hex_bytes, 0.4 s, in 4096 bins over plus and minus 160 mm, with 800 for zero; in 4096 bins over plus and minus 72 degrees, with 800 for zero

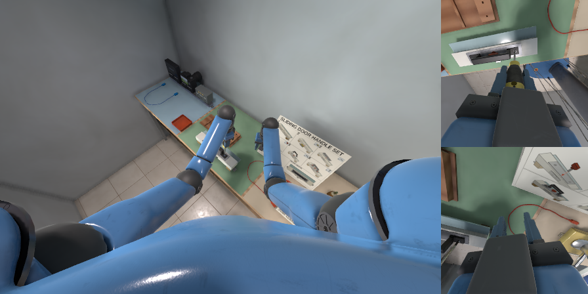R 248 791 469, 0 100 0, 97 0 -23, 40. L 26 686 444, 0 100 0, 42 0 -91, 33. Base. Camera 1684, 0 86 52, 100 0 0

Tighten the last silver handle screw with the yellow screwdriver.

80080080080080080092780F81E7FD8037FD2BEC20800800800
